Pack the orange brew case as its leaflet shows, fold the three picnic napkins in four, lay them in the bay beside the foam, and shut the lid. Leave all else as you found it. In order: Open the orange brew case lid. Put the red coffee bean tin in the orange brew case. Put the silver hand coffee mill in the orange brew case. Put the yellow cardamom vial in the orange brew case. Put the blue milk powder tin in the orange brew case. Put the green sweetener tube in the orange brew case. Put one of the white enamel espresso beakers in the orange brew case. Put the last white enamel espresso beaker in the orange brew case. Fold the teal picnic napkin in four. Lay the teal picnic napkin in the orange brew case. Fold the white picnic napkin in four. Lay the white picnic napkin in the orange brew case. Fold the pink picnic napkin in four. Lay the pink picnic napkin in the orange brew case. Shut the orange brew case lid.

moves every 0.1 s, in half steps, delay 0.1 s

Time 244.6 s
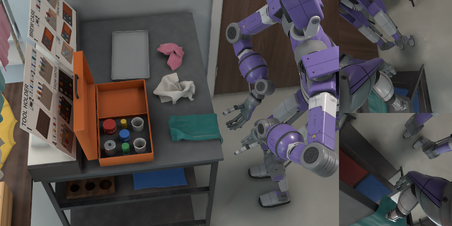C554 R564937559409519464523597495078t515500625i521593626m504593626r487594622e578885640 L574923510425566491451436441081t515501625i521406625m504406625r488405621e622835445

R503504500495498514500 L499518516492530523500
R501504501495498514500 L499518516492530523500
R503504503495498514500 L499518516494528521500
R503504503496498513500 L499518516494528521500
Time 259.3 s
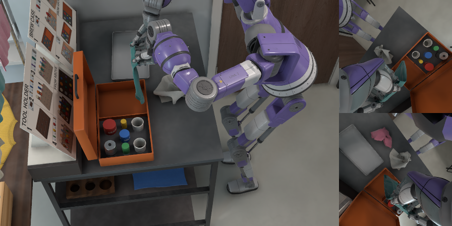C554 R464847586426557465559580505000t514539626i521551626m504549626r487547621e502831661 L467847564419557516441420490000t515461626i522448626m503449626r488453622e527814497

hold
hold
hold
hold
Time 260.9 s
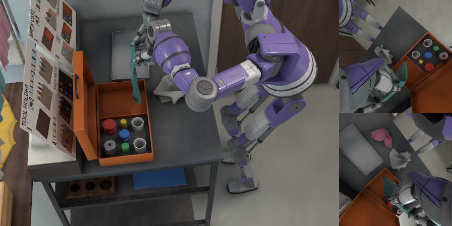C554 R464847586426557465559580505000t514539626i521551626m504549626r487547621e502831661 L467847564419557516441420490000t515461626i522448626m503449626r488453622e527814497

hold
hold
hold
hold
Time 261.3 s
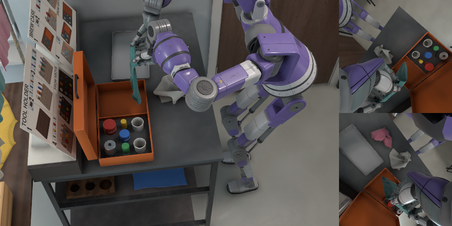C554 R464847586426557465559580505000t514539626i521551626m504549626r487547621e502831661 L467847564419557516441420490000t515461626i522448626m503449626r488453622e527814497

hold
hold
R499524499 L499524499
R497548497 L497548497
R497562497 L496560496
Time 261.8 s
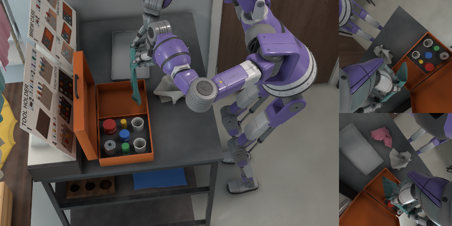C554 R464852586426557465559580505000t514539626i521551626m504549626r487547621e503834661 L467852564419557516441420490000t515461626i522448626m503449626r488453622e527816496

R497562497 L496560496
R496560499 L497558497
R494560497 L496558496
R483554498 L483552495
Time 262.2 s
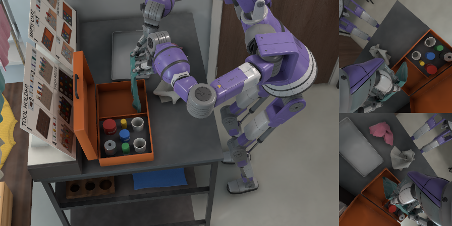C554 R463864585426557465559580505000t514539626i521551626m504549626r487547621e504840662 L466864563419557515441420490000t515461626i522448626m503449626r488453622e527823496

R469546495 L469544495
R453536494 L454536493
R446532493 L446532493e485508522
R443528493 L442530492
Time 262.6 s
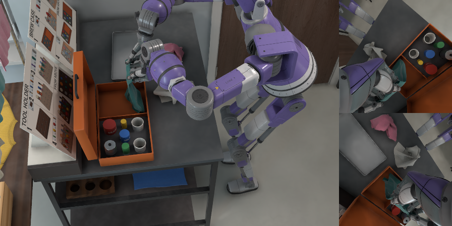C554 R454873584426557465559580505000t514539626i521551626m504549626r487547621e504843660 L457873562420557516441420490000t515461626i522448626m503449626r488453622e525827498

R440530493 L442530492
R443534493500500500500 L443534491
R446538493 L446538493
R446542493 L446542493500498500500
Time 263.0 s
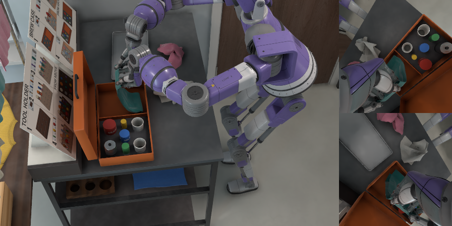C554 R442880583426558465560580505000t514539626i521551626m504549626r487547621e503845654 L445880561420557516441420490000t515461626i522448626m503449626r488453622e522830504

R447542495 L449544493
R459546494 L459546494
R470548497 L469550495
R477550498 L476550497
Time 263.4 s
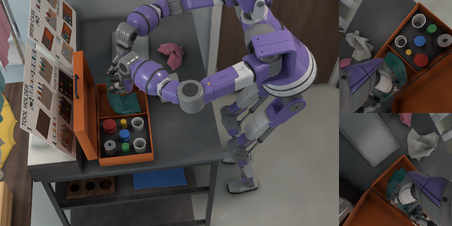C554 R433889581426557465560580505000t514539626i521551626m504549626r487547621e503847648 L436889559420558515441420489000t515461626i522448626m503449626r488453622e519835511

R479548499 L479546496
R486530498 L486528498
hold
hold
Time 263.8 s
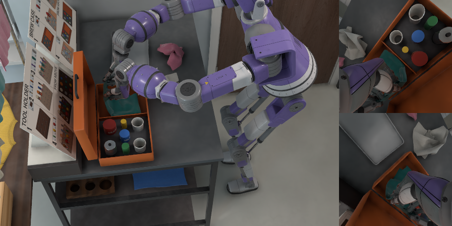C554 R430896581426557465559580505000t514539626i521551626m504549626r487547621e503849644 L433896559420557515441420490000t515461626i522448626m503449626r488453622e518838515

hold
hold
hold
hold
R514476502 L516478501
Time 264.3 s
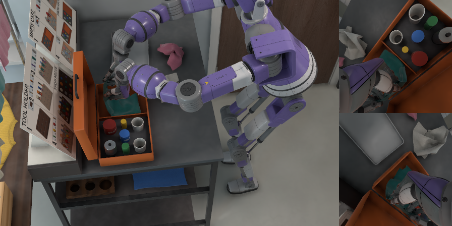C554 R430896581426557465559580505000t514539626i521551626m504549626r487547621e503849644 L433896559419557515441420490000t515461626i522448626m503449626r488453622e518838514

R528454505 L530456503e507472469
R536442506 L537442504
R537444504 L537444504
R534444505 L534444505
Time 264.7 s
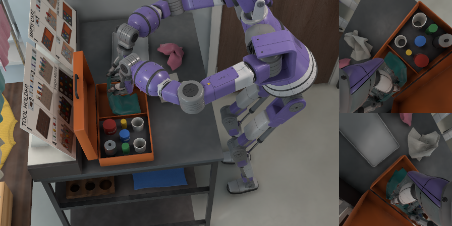C554 R437886582426557465559580505000t514539626i521551626m504549626r487547621e503847650 L440886560419557515441420490000t515461626i522448626m503449626r488453622e520833508

R538442506 L537442504
R551442507 L551444507
R564440508e501478534 L564440508
R568442509 L570440508
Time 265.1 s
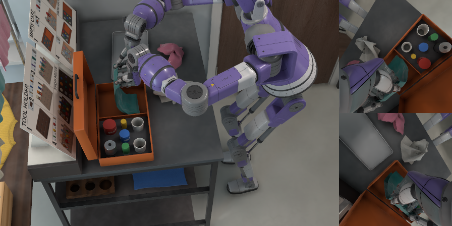C554 R447874583426557465559580505000t514539626i521551626m504549626r487547621e503843657 L450874561419557515441420490000t515461626i522448626m503449626r488453622e523827502

R571444509 L571442509
R557462507 L558462508e515474478
R544482506 L544482506
R537494504 L537494504
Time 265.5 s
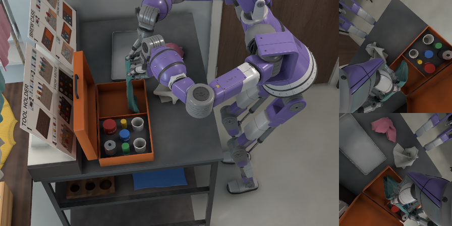C554 R460865585426557465559581505000t514539626i521551626m504549626r487547621e504840661 L463865563419557515442420490000t515461626i522448626m503449626r488453622e527822496

R537496504 L537496504
R537492504 L537494504
R536492506 L534494505
R521496504 L521496504
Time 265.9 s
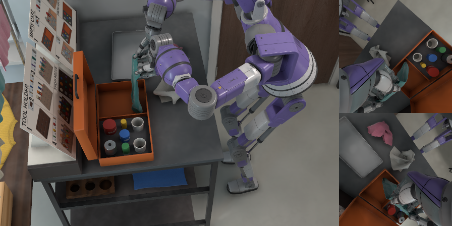C554 R467864586426557465559580505000t514539626i521551626m504549626r487547621e505841664 L470864564419557515441420490000t515461626i522448626m503449626r488453622e528822494

R507500501
L500500500
hold
hold
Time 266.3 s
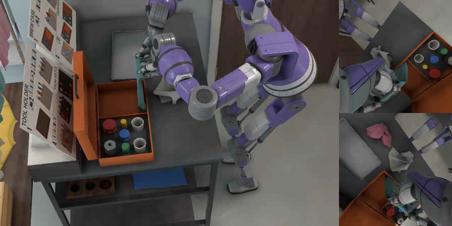C554 R468864586426557465559580505000t514539626i521551626m504549626r487547621e505841664 L471864564419557515441420490000t515461626i522448626m503449626r488453622e529822494

hold
hold
hold
hold
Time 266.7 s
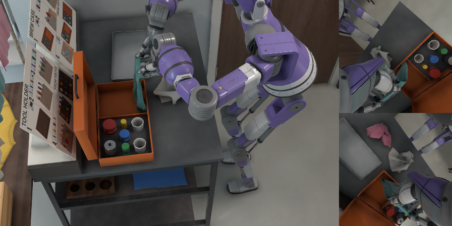C554 R468864586426557465559580505000t514539626i521551626m504549626r487547621e505841664 L471864564419557515441420490000t515461626i522448626m503449626r488453622e529822494

hold
hold
hold
hold
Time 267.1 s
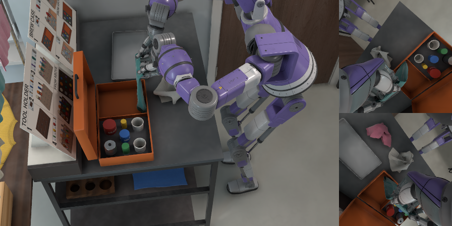C554 R468864586426557465559580505000t514539626i521551626m504549626r487547621e505841664 L471864564419557515441420490000t515461626i522448626m503449626r488453622e529822494

hold
hold
hold
hold
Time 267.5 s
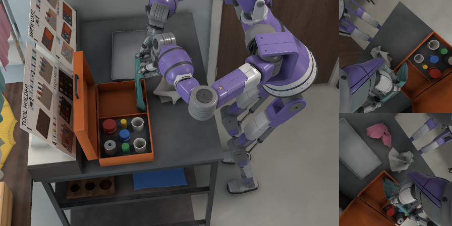C554 R468864586426557465559580505000t514539626i521551626m504549626r487547621e505841664 L471864564419557515441420490000t515461626i522448626m503449626r488453622e529822494

hold
hold
hold
hold
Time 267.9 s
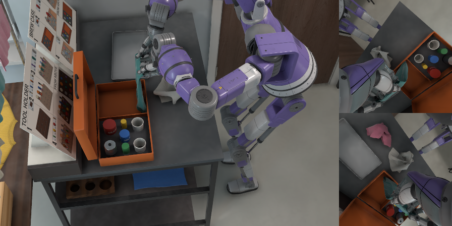C554 R468864586426557465559580505000t514539626i521551626m504549626r487547621e505841664 L471864564419557515441420490000t515461626i522448626m503449626r488453622e529822494

R484518499 L484520496
R467536497 L466536495
R453534494 L453534494
R449518493 L449516493
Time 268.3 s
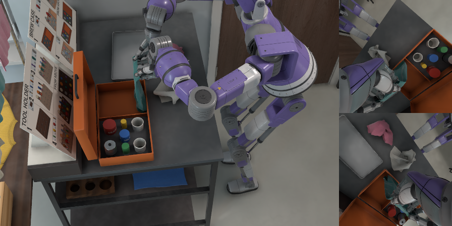C554 R462869585426557465560580505000t514539626i521551626m504549626r487547621e505843663 L465869563420558515441420490000t515461626i522448626m503449626r488453622e527825496

R449510493 L447510492
R446508493 L447508492
R443512493 L445514492
R440516493 L443516493
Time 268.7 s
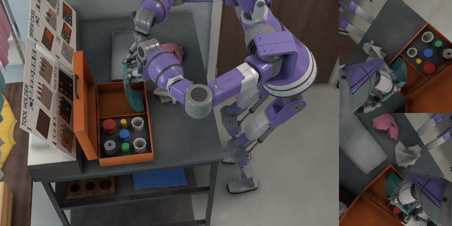C554 R451871584426557465560580505000t514539626i521551626m504549626r487547621e503842658 L454871562420558515441420490000t515461626i522448626m503449626r488453622e524826500

R442520492 L442520492e483502527
R443520493 L442520492
R447526495 L446526493
R450532495 L452532493
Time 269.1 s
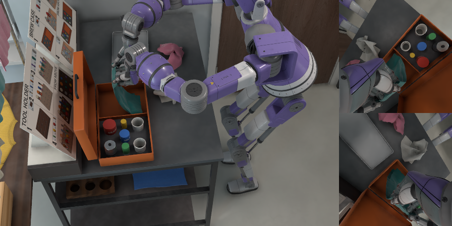C554 R439876582426557465560580505000t514539626i521551626m504549626r487547621e502842652 L442876560420558515441420490000t515461626i522448626m503449626r488453622e521828506

R455536496 L456536494
R459538494 L459536494
R466546495 L466544495
R477556498 L476554497
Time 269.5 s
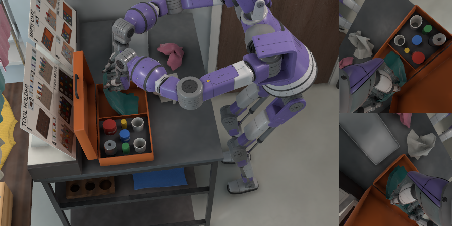C554 R430884581426557465560580505000t514539626i521551626m504549626r487547621e502844645 L433884559420558515441420490000t515461626i522448626m503449626r488453622e518832513

R490552499 L489550498
R497540500 L497540500
R500534500 L501534499
R500530500 L501532499
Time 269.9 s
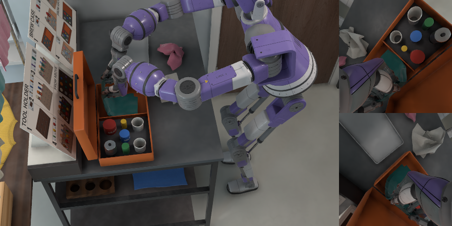C554 R429893581426557465559580505000t514539626i521551626m504549626r487547621e502847643 L432893559419557515441420490000t515461626i522448626m503449626r488453622e518837515

R500522500 L500522500
hold
hold
hold
hold
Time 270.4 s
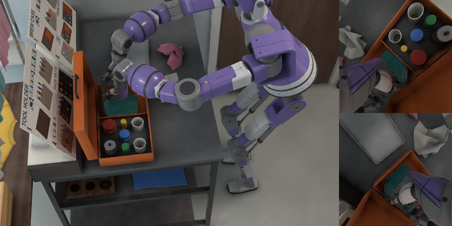C554 R429896581426557465559580505000t514539626i521551626m504549626r487547621e503849643 L432896559419557515441420490000t515461626i522448626m503449626r488453622e518838516

R513506501501500499500 L513506501499500499500
R526512502501500496500 L526510502498500496500
R533514503503500494500 L533514503500500494500
R531514505503500494500 L530514503500500494500e507498484
R531518505503500494500 L531518505498500493500
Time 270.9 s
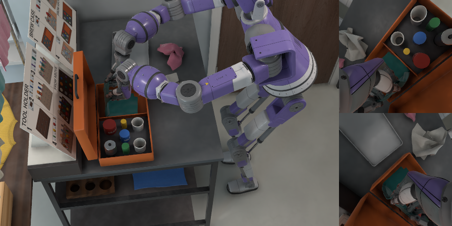C554 R434898581427560466562579506000t514539626i521551626m504549626r487547621e504851646 L437898559421559515439421490000t515461626i522448626m503449626r488453622e519839513

R533520506503502491500 L533520503500500492500
R534522505501502490500 L535522503501498490500
R535524503501502490500e506506511 L534524505501498490500
R533524503502502489500 L533524506500498489500
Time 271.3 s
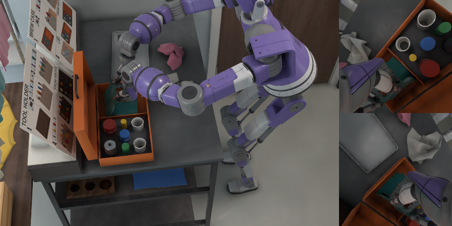C554 R441903582431564467566575507000t514539626i521551626m504549626r487547621e505853649 L444902560425564514435425490000t515461626i522448626m503449626r488453622e520840510

R531524505505500489500 L531526505498498487500
R531528505504500487500 L533528503500500486500
R530526503502502489500 L530526503501500487500
R524522503503502491500 L524522503500498492500
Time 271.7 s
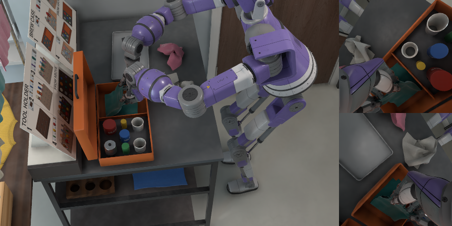C554 R448908583436570469572569508000t514539626i521551626m504549626r487547621e506855649 L451908561430571513428431489000t515461626i522448626m503449626r488453622e521843510

R520516502504500493500 L520516502498498493500
R517516502504500493500 L516514501498500493500
R514514502503500494500 L514514502498500493500
R514516502503500494500 L514516502498500493500
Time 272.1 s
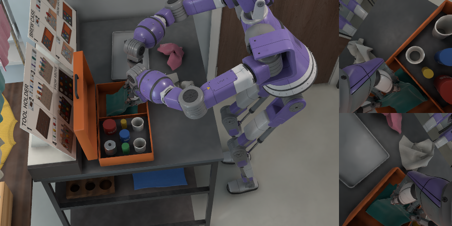C554 R452912584439574472575565509000t514539626i521551626m504549626r487547621e507857649 L455912562434574512425435489000t515461626i522448626m503449626r488453622e521844511

R513512501503500494500 L514514502498500493500
R508508500
L503502500
hold
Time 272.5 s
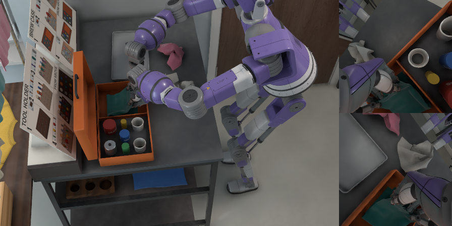C554 R454914584442576473577563510000t514539626i521551626m504549626r487547621e507857649 L457914562437577512423438490000t515461626i522448626m503449626r488453622e521845511

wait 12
Rt502519494i499491496m501496497r500502501 Lt502484494i498510496m501503498r500498500
Rt501506497i500503500m500504498r499509501 Lt501495497i499500499m501496499r499492500
Rt501494498i500511500m500512500r500513501 Lt500506499i500490500m500488500r500488500
Rt501491498i500514500m500512500r500515500 Lt501510499i500489499m500487500r500486500
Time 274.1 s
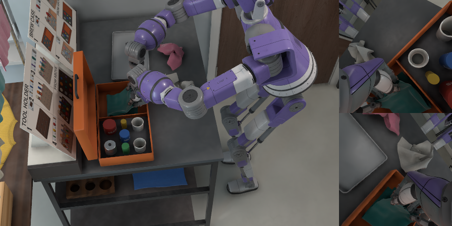C554 R454914584442576473577563510000t514539625i521553626m504553625r487554622e507857649 L457914562437577512423438490000t515460624i521446626m504445625r487447622e521845511

Rt501488498i500515499m500512500 Lt500512500i500487499m500489500r500489500
Rt500492500i500508499 Lt500507500i500494499m500496500r500493500
Rt500497500i500502500m500503500r500502500 Li500498500
hold
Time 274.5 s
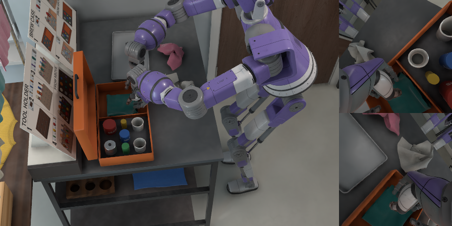C554 R454914584442576473577563510021t515528624i521565625m504565625r487564622e507857649 L457914562437577512422438490021t515471624i521435625m504436625r487435622e521845511

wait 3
R511492502500500497500 L511492502500500497500
R521482504501500496500 L521482504
R526476505 L526476502500500497500
R521478506503500497500 L521478498500500497500
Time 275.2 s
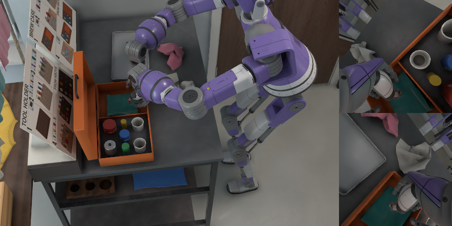C554 R457912585443578473578561510021t515529624i521565625m504564625r487565622e507857651 L460912563438577512422439490021t515471624i521435625m504436625r487435622e522843509

R519482506 L520480499
R519478506 L521480498500500497500
R527464512500502497500 L530466495500498497500
R536450517497504497500 L538450492501498499500e512472464
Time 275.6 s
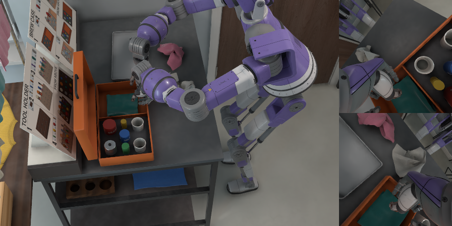C554 R462907586444578474579560511021t515529624i521565625m504564625r487565622e508856655 L465907562439579511421440490021t515471624i521435625m504436625r487435622e524841505

R539444520 L542442490503496500500e516468460
R537448519499502499500 L542446490e517472464
R522464512499502499500 L525466494501498499500
R509488505 L510488498
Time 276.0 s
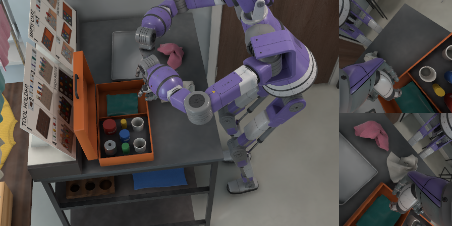C554 R469896590444578473580560508021t515529624i521565625m504564625r487565622e508853661 L473896560439578511421440488021t515471624i521435625m504436625r487435622e527836498

hold
hold
B499500500
B492498500
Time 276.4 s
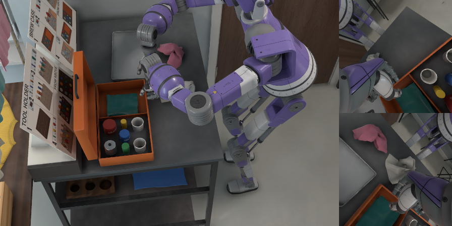C554 R470896590444579473580559508021t515529624i521565625m504564625r487565622e508853661 L474896560439579511421441487021t515471624i521435625m504436625r487435622e527836498

B480494500
R504498501 B465490499
B452487499
B444485499
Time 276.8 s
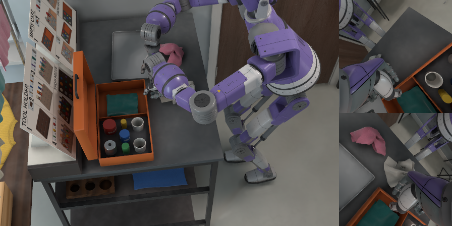C554 R478896594444579474580559508021t515529624i521565625m504564625r487565622e520853667 L482896564440579511420441487021t515471624i521435625m504436625r487435622e538836504

B439483499
B440483499
B446485499
B456488500
